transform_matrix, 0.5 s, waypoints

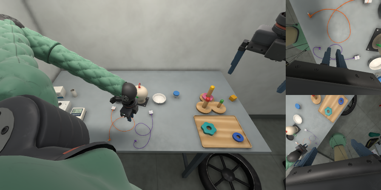R 543 13 537, 0 0 -100, 0 -100 0, 110. L 412 399 123, 0 0 -100, 96 29 0, 18. Camera 122 57 777, 52 45 -73, 65 -76 0
right matrix: 1.000 0.000 -0.003 0.543 0.000 -1.000 -0.003 0.013 -0.003 0.003 -1.000 0.537; gripper: 0.110
left matrix: -0.287 0.958 -0.001 0.412 0.958 0.287 0.005 0.399 0.005 0.000 -1.000 0.123; gripper: 0.018

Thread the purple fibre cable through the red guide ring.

right matrix: 1.000 0.000 -0.001 0.543 0.000 -1.000 -0.002 0.013 -0.001 0.002 -1.000 0.537
left matrix: 0.131 0.991 -0.003 0.334 0.991 -0.131 0.002 0.308 0.001 -0.003 -1.000 0.039
